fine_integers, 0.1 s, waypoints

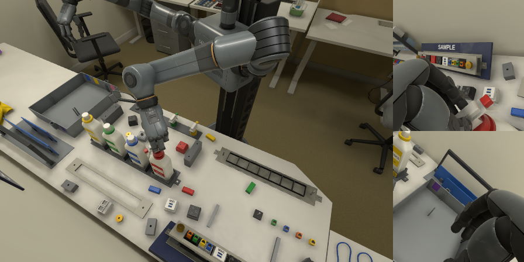R 548 -524 320, -1 0 -100, 88 48 -1, 37, tips 16 20 124, 26 73 125, 6 74 125, -13 40 67. L 555 214 252, 0 -1 -100, -21 -98 1, 9, tips 17 -32 124, 24 -58 124, 6 -58 124, -14 -43 57. Base. Camera 668 582 794, -37 -48 -79, -79 62 0
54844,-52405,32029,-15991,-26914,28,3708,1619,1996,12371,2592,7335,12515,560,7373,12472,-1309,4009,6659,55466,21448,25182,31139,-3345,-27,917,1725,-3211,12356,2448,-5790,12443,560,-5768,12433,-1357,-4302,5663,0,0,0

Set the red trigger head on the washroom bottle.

54915,-52356,32093,-15982,-26967,-28,3755,1615,1924,12371,2597,7425,12514,560,7377,12468,-1311,4009,6669,55653,21568,24957,26725,-16275,66,0,1893,-5218,11649,2351,-4841,12090,560,-4729,11983,-1345,-4215,5657,2,0,7
